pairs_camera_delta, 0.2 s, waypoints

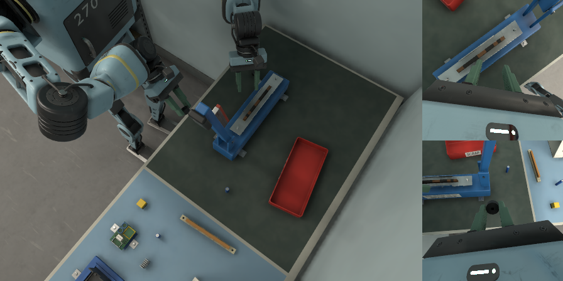R -85 -98 995, 54 70 46, -52 71 -47, 26. L 120 -177 1066, 8 75 66, -99 10 0, 45. Base. Camera 1055, -4 -38 -92

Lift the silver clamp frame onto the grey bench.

R: position x=+0 y=+0 z=+0 grip=-26 | L: position x=+1 y=+8 z=-10 rotation rx=-3.6 ry=+3.3 rz=+8.0
